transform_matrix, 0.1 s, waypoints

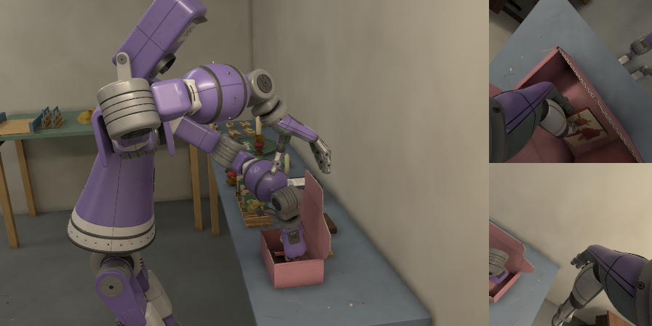R 391 -314 1227, 0 0 -100, 100 0 0, 96, tips 15 -12 123, 21 106 124, 4 106 125, -13 107 122. L 435 -45 844, 13 70 -70, -12 72 69, 7, tips 13 -35 124, 23 -55 126, 6 -58 126, -10 -43 55. Base. Camera 113 -1343 1624, 14 93 -34, 99 -16 -3
right matrix: 0.001 1.000 -0.001 0.391 1.000 -0.001 0.001 -0.314 0.001 -0.001 -1.000 1.227; gripper: 0.096; thumb: 0.015 -0.012 0.123; index: 0.021 0.106 0.124; middle: 0.004 0.106 0.125; ring: -0.013 0.107 0.122
left matrix: -0.984 -0.122 0.126 0.435 0.000 0.715 0.699 -0.045 -0.176 0.688 -0.704 0.844; gripper: 0.007; thumb: 0.013 -0.035 0.124; index: 0.023 -0.055 0.126; middle: 0.006 -0.058 0.126; ring: -0.010 -0.043 0.055
base: 0.000 0.000 0.000

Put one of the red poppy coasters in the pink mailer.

right matrix: 0.001 1.000 0.001 0.391 1.000 -0.001 0.000 -0.314 0.000 0.001 -1.000 1.227
left matrix: -0.985 -0.105 0.138 0.434 0.000 0.798 0.603 -0.049 -0.173 0.594 -0.786 0.836; gripper: 0.009; thumb: 0.014 -0.033 0.124; index: 0.023 -0.058 0.126; middle: 0.006 -0.059 0.125; ring: -0.011 -0.042 0.056
